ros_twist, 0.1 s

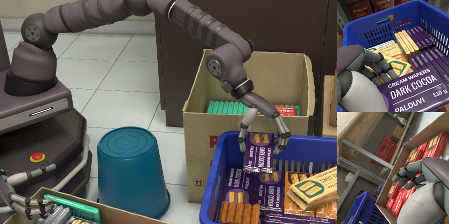R 530 -3 379, 48 88 8, 88 -47 -10, 114, tips 15 -24 137, 21 109 141, 4 109 141, -13 110 136, -28 111 118. L 777 492 416, 26 -27 -93, -72 -70 1, 69, tips 15 1 140, 21 -84 140, 4 -84 140, -12 -83 136, -28 -84 121. Camera 1594 -291 1198, -73 45 -51, 55 83 -5

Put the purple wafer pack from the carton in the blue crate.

right_twist: {linear: {x: 0.000, y: -0.001, z: 0.000}, angular: {x: 0.00, y: 0.00, z: 0.00}}
right_gripper: {position: 0.114}
right_thumb: {thumb_x: 0.000, thumb_y: 0.000, thumb_z: 0.000}
right_index: {index_x: 0.000, index_y: 0.000, index_z: 0.000}
right_middle: {middle_x: 0.000, middle_y: 0.000, middle_z: 0.000}
right_ring: {ring_x: 0.000, ring_y: 0.000, ring_z: 0.000}
right_little: {little_x: 0.000, little_y: 0.000, little_z: 0.000}
left_twist: {linear: {x: -0.004, y: 0.001, z: -0.214}, angular: {x: 0.00, y: 0.00, z: 0.00}}
left_gripper: {position: 0.055}
left_thumb: {thumb_x: 0.000, thumb_y: 0.000, thumb_z: 0.000}
left_index: {index_x: 0.000, index_y: 0.000, index_z: 0.000}
left_middle: {middle_x: 0.000, middle_y: 0.000, middle_z: 0.000}
left_ring: {ring_x: 0.000, ring_y: 0.000, ring_z: 0.000}
left_little: {little_x: 0.000, little_y: 0.000, little_z: 0.000}
